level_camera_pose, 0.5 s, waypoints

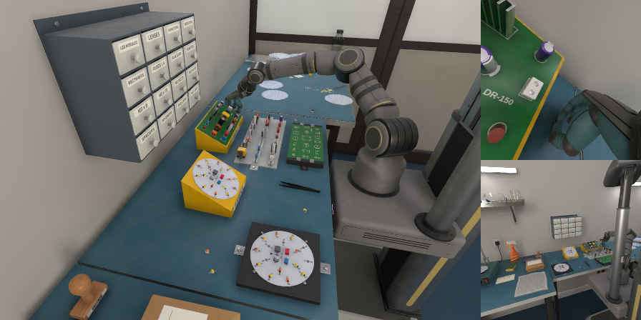R -25 484 1023, 1 100 0, -80 1 60, 0, tips 15 28 90, 16 44 91, 5 36 59. Base. Camera 488, 1 58 82, 100 -1 0
R494621506501600500420501560000t500500500i500500500m500500500 B500500500

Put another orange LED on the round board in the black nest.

R504609491500600500406500535001t500501499i500498500
